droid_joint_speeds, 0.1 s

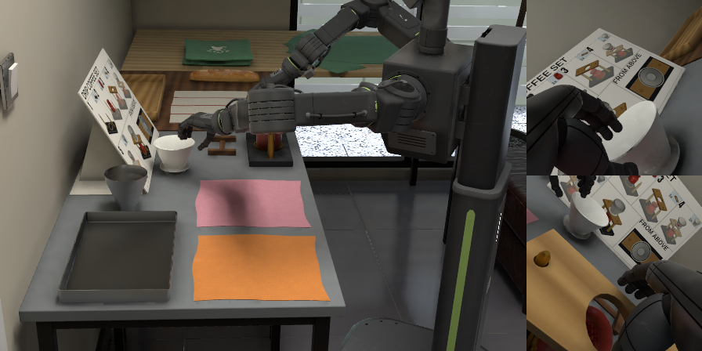R joints 113 38 -113 121 -119 52 -114, 495 -46 133, 9 1 -100, 86 50 8, 81, tips 13 -17 100, 18 95 100, 3 96 102, -10 96 99, -23 92 83. L joints 105 58 -122 118 11 -44 96, 588 202 103, 48 -8 -88, -86 15 -48, 34, tips 13 -16 104, 18 -62 105, 3 -63 105, -11 -64 102, -23 -64 92. Torso joints 627. Base. Camera -324 1724 795, 39 -83 -41, -90 -43 2

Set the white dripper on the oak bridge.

[0.10, 0.01, 0.05, 0.01, 0.16, 0.04, -0.07, 0.01, 0.000, 0.000, 0.000, 0.000, 0.000, 0.000, 0.000, 0.000, 0.000, 0.000, 0.000, 0.000, 0.000, 0.000, 0.000, 0.00, 0.00, 0.00, 0.00, 0.00, 0.00, 0.00, 0.58, 0.000, 0.000, 0.000, 0.000, 0.000, 0.000, 0.000, 0.000, 0.000, 0.000, 0.000, 0.000, 0.000, 0.000, 0.000, 0.001, 0.000, 0.000, 0.00]
